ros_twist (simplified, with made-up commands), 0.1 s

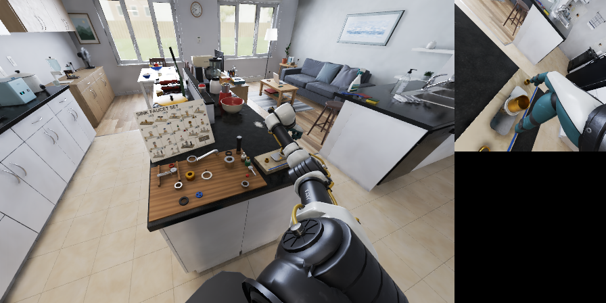R 347 -780 142, 0 -1 -100, -18 -98 1, 96, tips 15 -12 123, 23 105 124, 6 106 125, -10 40 68, -21 39 60. Base. Head -42 38. Camera 57 -65 624, 58 -52 -63, -67 -74 0

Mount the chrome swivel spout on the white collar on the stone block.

twist: {linear: {x: 0.067, y: 0.088, z: 0.019}, angular: {x: 0.00, y: 0.00, z: 0.44}}
gripper: {position: 0.081}
thumb: {thumb_x: 0.000, thumb_y: 0.000, thumb_z: 0.000}
index: {index_x: 0.000, index_y: 0.000, index_z: 0.000}
middle: {middle_x: 0.000, middle_y: -0.020, middle_z: 0.000}
ring: {ring_x: 0.000, ring_y: 0.000, ring_z: 0.000}
little: {little_x: 0.000, little_y: 0.000, little_z: 0.000}
cmd_vel: {linear: {x: 0.000, y: 0.000}, angular: {z: 0.00}}
head: {pan: 0.00, tilt: 0.00}
